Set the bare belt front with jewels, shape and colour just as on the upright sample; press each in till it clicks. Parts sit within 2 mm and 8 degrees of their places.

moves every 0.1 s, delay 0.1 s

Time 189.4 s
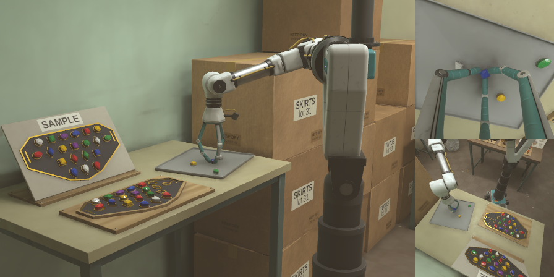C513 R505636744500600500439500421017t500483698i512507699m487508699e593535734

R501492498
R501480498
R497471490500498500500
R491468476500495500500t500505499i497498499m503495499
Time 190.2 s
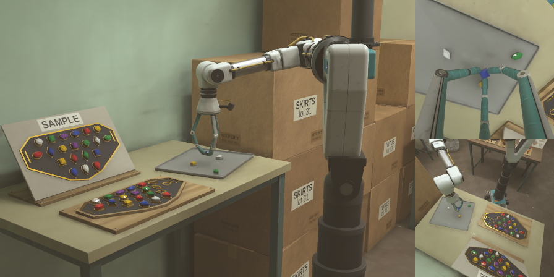C513 R498625730500600500446500416018t500483699i512507699m486508699e590535734

R468498424500489500500
R468498424500489500500t500506498
R468498424500489500500
R468498424500488500500m505494498
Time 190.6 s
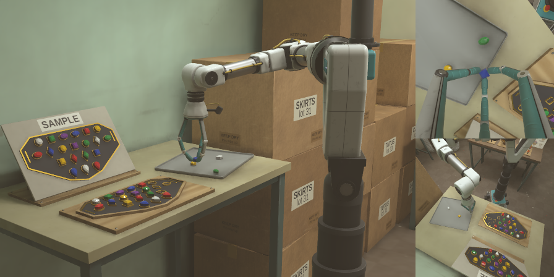C513 R488625706500600500457500410018t500483699i512507699m486508699e576537734

R468498424500489500500i497497499m505493498
R468499424499489501500
R468499424499489501500t500507499
R468499424499489500500t500507498e440507472
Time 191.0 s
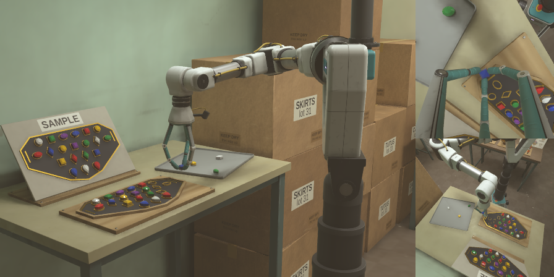C513 R476625681500600500469500405018t500483699i512506699m486507699e557540729

R470501428500489500500i497497499m506493497
R473504435500489501500
R480510448500489501500
R486515464500491501500
